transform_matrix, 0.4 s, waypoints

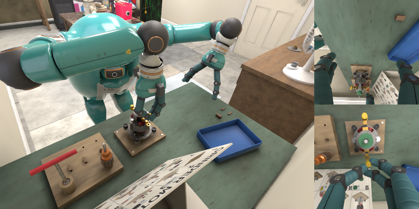R 529 -51 152, 1 1 -100, -11 99 1, 0, tips 0 -5 144, 12 14 147, -12 -1 143. L 468 222 132, 6 -42 -90, 99 11 1, 126, tips 0 75 145, 12 -74 147, -12 -74 147. Base. Camera 854 -263 526, -62 45 -65, 54 84 7
right matrix: -0.994 -0.105 0.005 0.529 -0.105 0.994 0.010 -0.051 -0.006 0.009 -1.000 0.152; gripper: 0.000; thumb: 0.000 -0.005 0.144; index: 0.012 0.014 0.147; middle: -0.012 -0.001 0.143
left matrix: -0.100 0.993 0.056 0.468 0.899 0.114 -0.422 0.222 -0.425 0.008 -0.905 0.132; gripper: 0.126; thumb: 0.000 0.075 0.145; index: 0.012 -0.074 0.147; middle: -0.012 -0.074 0.147
base: 0.000 0.000 0.000

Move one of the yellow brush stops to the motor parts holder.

right matrix: -0.995 -0.097 0.002 0.521 -0.097 0.995 0.000 -0.065 -0.002 0.000 -1.000 0.162; thumb: 0.000 0.011 0.135; index: 0.012 -0.007 0.138; middle: -0.012 -0.008 0.139
left matrix: -0.092 0.994 0.053 0.468 0.901 0.106 -0.421 0.222 -0.425 0.009 -0.905 0.133
